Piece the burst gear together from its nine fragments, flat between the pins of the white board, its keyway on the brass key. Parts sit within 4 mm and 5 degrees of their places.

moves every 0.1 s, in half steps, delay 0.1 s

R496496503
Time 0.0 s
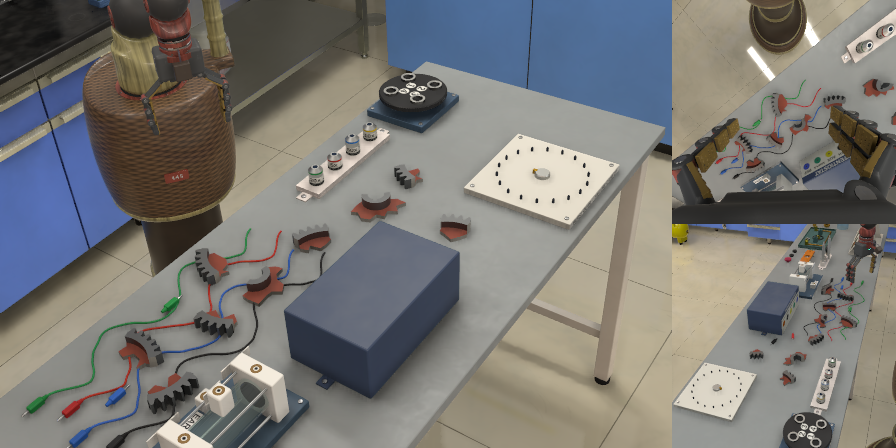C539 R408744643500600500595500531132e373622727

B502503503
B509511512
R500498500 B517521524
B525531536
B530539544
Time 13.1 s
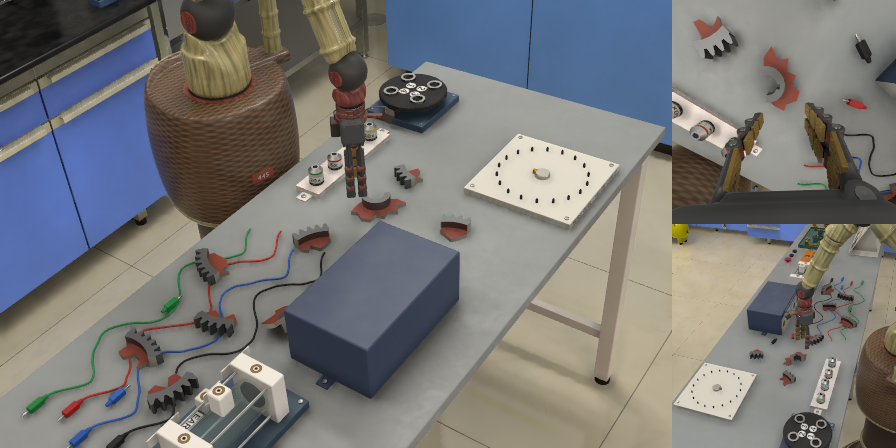C539 R489801666500600500503500400066e449642702

R526518505
R538530506
R544534503
R537542505
R524542504
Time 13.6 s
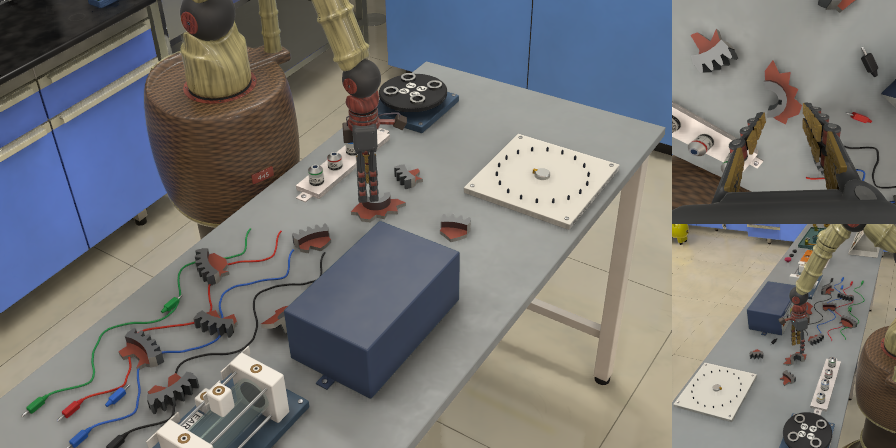C539 R497807667499600501503501400056e456647700

R510538504
R501528501
R497514500
hold
R496498502
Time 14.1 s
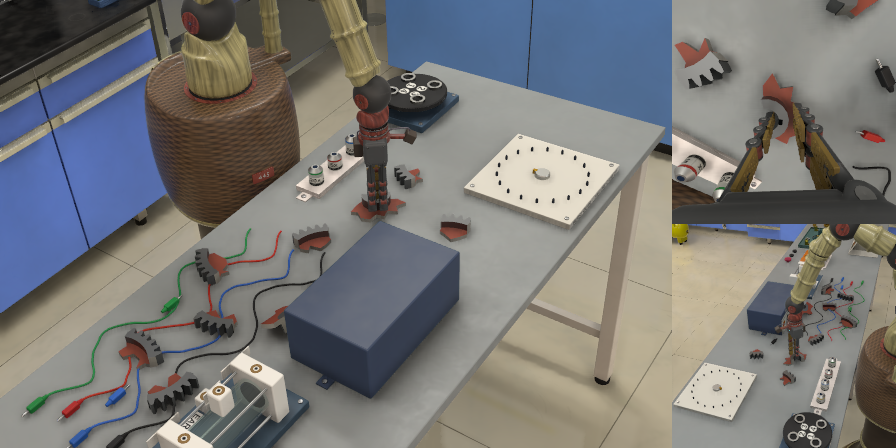C539 R500817668499600500503500400029e463654697

hold
R497498500500500500483
hold
hold
hold
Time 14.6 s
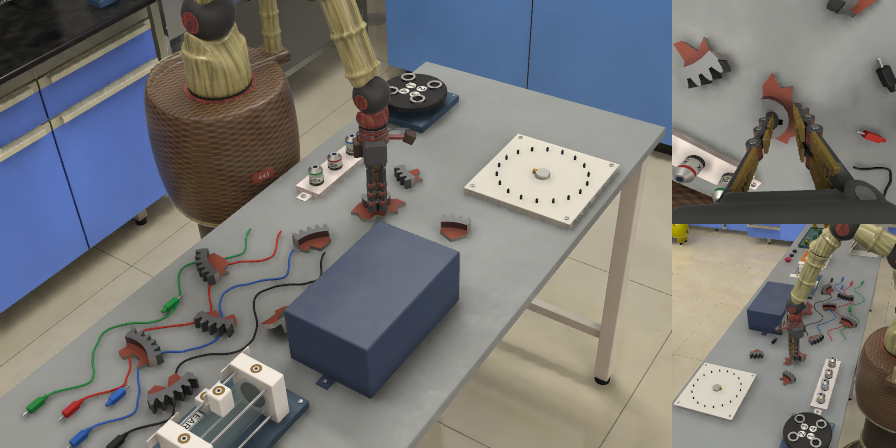C539 R500817668499600500503500400029e463654697

hold
hold
hold
hold
R499494501499500499495
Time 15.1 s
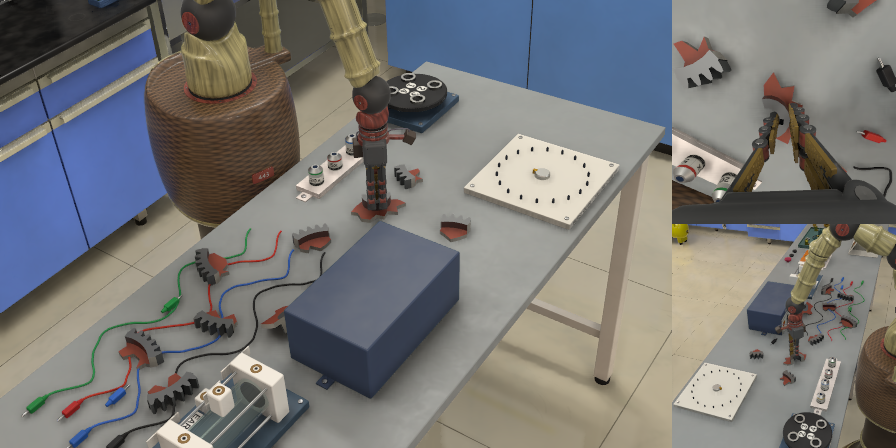C539 R500817668499600500503501400016e463654697

R499482501
R497466503
R499450501500498500500
R503442503500492500500
R523442505500472500500
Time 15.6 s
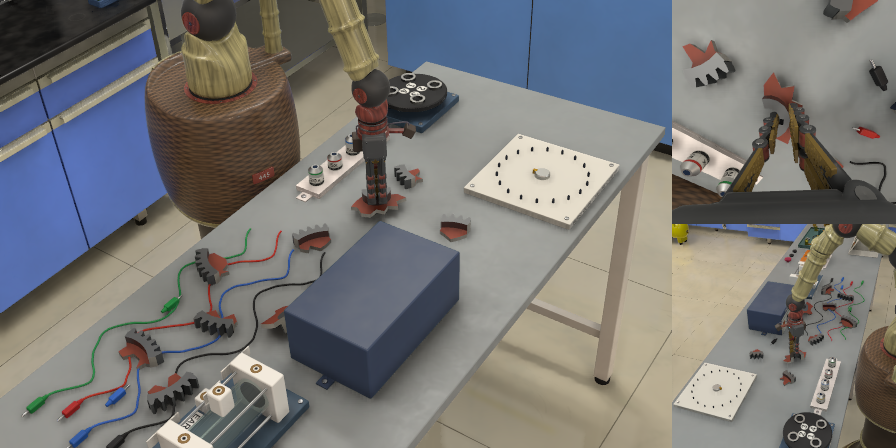C539 R500812668500600500504500400016e460650699

R543444510500450500500
R554458513501432501500
R557472513500424500500
R554484513501422499500
R551486513501420499500
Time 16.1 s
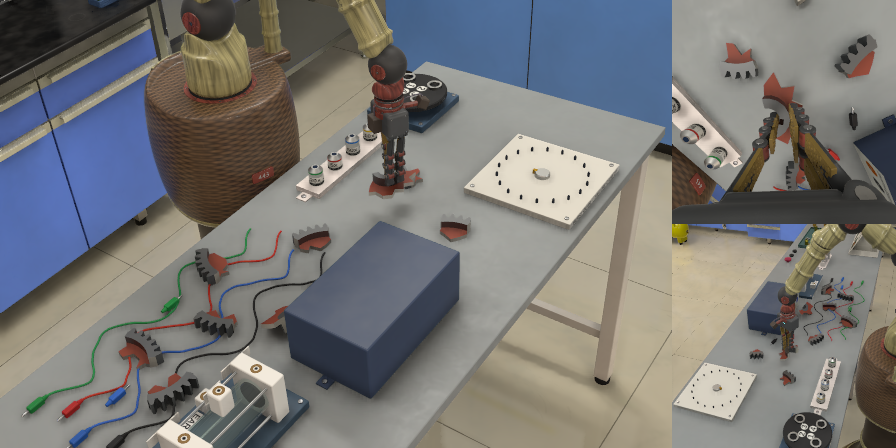C539 R511801671499600500547500412016e460646705

R554488513501420499500
R554492513500420500500
R554496516500422500500
R555494514500422500500
R555494514501420499500
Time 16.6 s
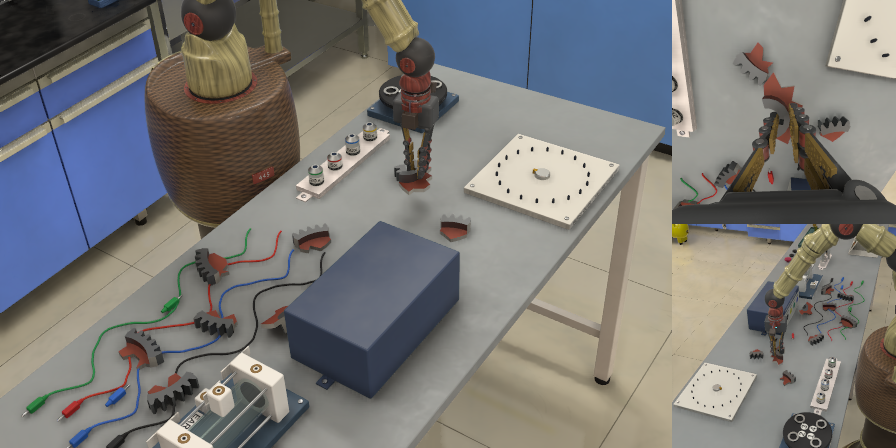C539 R526800674499600500593501464016e467649706

R554494513501420499500
R553494514500420497500
R554494513499422499500
R554494513500422500500
R554496513500420500500
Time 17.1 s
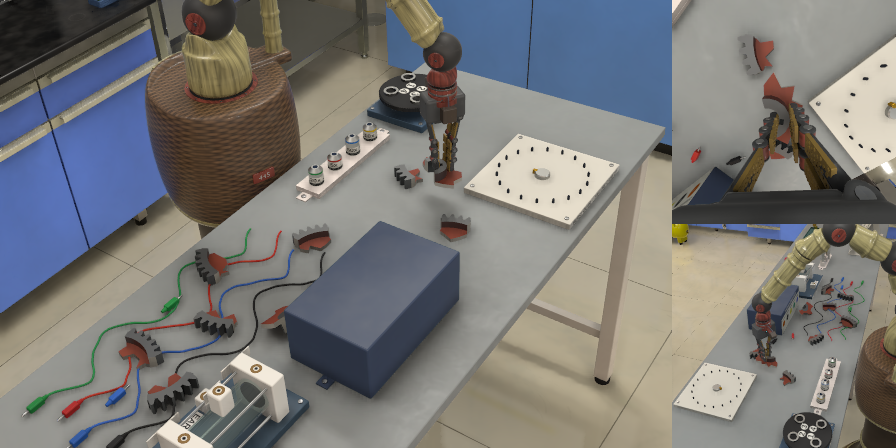C539 R541800678499600500594501533016e475653708

R554496513501420499500
R555494514501420499500
R553492514501422499500
R553494514499422499500
R555494514499420499500
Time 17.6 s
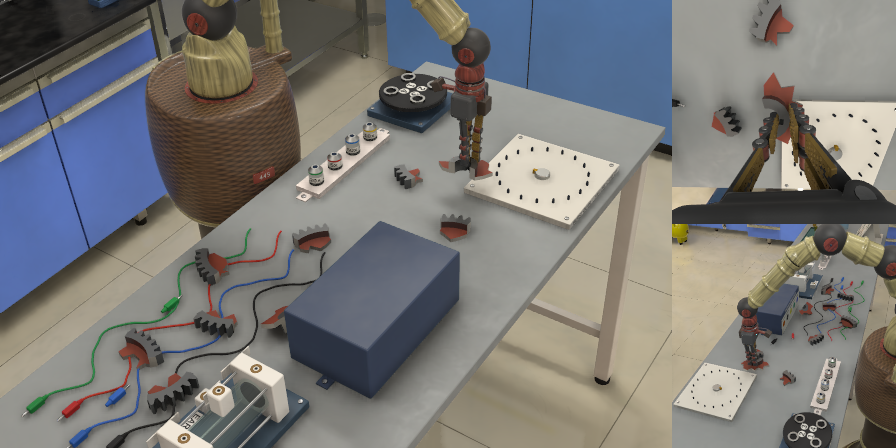C539 R555800681499600501550500587016e483659710

R555494514500420500500
R554494513501420499500
R554494513500422497500
R553494514500422497500
R553496514500420500500
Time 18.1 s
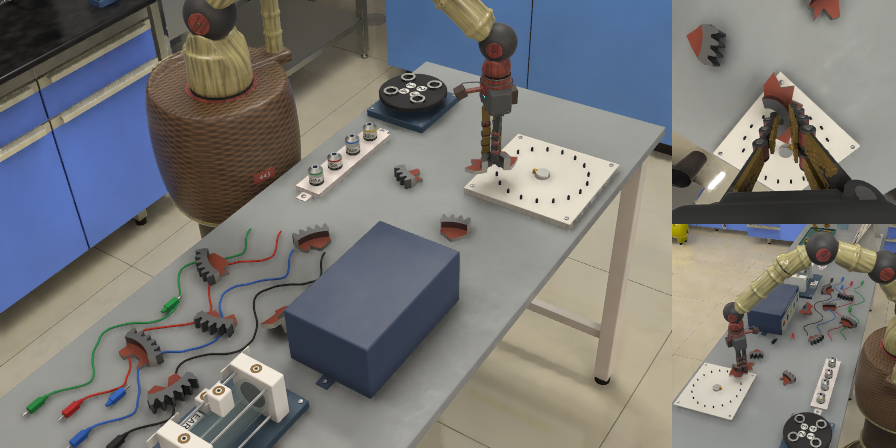C539 R571800684499600500481500598016e490666711

R554496513500420500500
R555500514499422499500
R561508517500426497500
R563518518500432497500
R550528512500456497500
